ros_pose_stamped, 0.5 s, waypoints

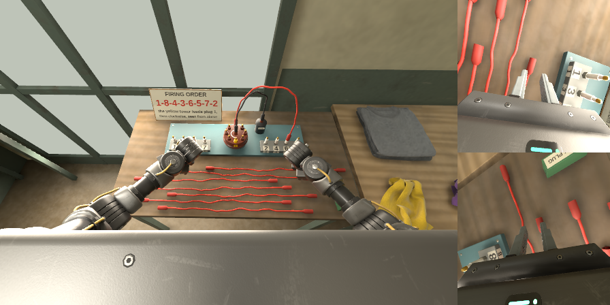R 457 -345 55, 6 -50 -86, -97 16 -16, 27. L 488 224 55, 14 42 -90, 99 2 17, 27. Base. Head 0 60. Camera 117 0 818, 50 0 -87, 0 -100 0
right_pose: {position: {x: 0.4570, y: -0.3446, z: 0.0555}, orientation: {x: 0.608, y: -0.750, z: 0.221, w: 0.138}}
right_gripper: {position: 0.0267}
left_pose: {position: {x: 0.4884, y: 0.2236, z: 0.0554}, orientation: {x: -0.668, y: -0.708, z: -0.206, w: 0.094}}
left_gripper: {position: 0.0267}
base: {forward: 0.0000, left: 0.0000, turn_left: 0.000}
head: {pan: -0.001, tilt: 1.048}

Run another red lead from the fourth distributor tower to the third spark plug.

right_pose: {position: {x: 0.4496, y: -0.3502, z: 0.0514}, orientation: {x: 0.653, y: -0.695, z: 0.205, w: 0.220}}
left_pose: {position: {x: 0.4895, y: 0.2433, z: 0.0520}, orientation: {x: -0.689, y: -0.676, z: -0.188, w: 0.181}}
base: {forward: 0.0001, left: 0.0000, turn_left: 0.000}
